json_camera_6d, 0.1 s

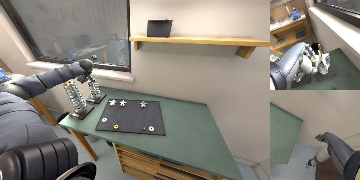R 545 148 272, 0 81 59, 51 -51 70, 96, tips 15 -12 123, 21 106 124, 4 106 125, -13 107 122, -28 104 102. L -358 -66 711, 9 54 84, 96 17 -20, 15, tips 17 -26 107, 18 -67 108, 6 -45 63, -10 -43 56, -22 -42 51. Base. Head 30 36. Camera 559, 0 -81 -59
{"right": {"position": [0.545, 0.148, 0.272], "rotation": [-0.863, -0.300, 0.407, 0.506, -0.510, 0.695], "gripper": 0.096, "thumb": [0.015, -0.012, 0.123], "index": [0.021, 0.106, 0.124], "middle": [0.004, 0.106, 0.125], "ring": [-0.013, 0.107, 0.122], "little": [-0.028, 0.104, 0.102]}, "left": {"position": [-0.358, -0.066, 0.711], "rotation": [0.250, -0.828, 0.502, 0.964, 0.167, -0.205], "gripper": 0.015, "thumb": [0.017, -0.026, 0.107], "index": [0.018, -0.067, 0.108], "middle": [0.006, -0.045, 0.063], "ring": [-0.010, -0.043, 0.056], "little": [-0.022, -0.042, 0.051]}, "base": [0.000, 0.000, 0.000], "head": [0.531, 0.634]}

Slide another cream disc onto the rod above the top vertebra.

{"right": {"position": [0.545, 0.148, 0.272], "rotation": [-0.862, -0.300, 0.407, 0.506, -0.510, 0.695], "gripper": 0.096, "thumb": [0.015, -0.012, 0.123], "index": [0.021, 0.106, 0.124], "middle": [0.004, 0.106, 0.125], "ring": [-0.013, 0.107, 0.122], "little": [-0.028, 0.104, 0.102]}, "left": {"position": [-0.358, -0.063, 0.714], "rotation": [0.250, -0.828, 0.502, 0.964, 0.167, -0.205], "gripper": 0.015, "thumb": [0.017, -0.025, 0.107], "index": [0.018, -0.068, 0.108], "middle": [0.006, -0.045, 0.063], "ring": [-0.011, -0.042, 0.057], "little": [-0.022, -0.042, 0.051]}, "base": [0.000, 0.000, 0.000], "head": [0.530, 0.633]}
